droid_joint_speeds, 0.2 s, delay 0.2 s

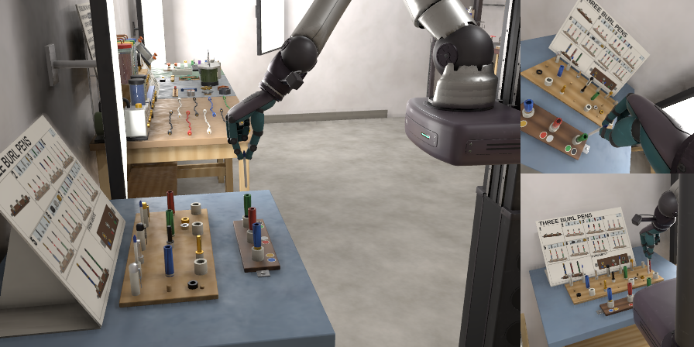R joints 57 44 56 124 58 -22 -89, 506 -32 179, 3 0 -100, 100 7 3, 0, tips 15 39 125, 16 56 126, 6 44 68, -10 41 61, -21 40 55. Torso joints 819. Base. Camera 542 1093 514, -6 -95 -32, -100 7 -1

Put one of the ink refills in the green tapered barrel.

[0.06, 0.08, 0.04, 0.03, -0.15, -0.05, 0.08, 1.00, 0.000, 0.000, 0.000, 0.000, 0.000, 0.000, 0.000, 0.000, 0.000, 0.000, 0.000, 0.000, 0.000, 0.000, 0.000, 0.000, 0.000, 0.000, 0.00]
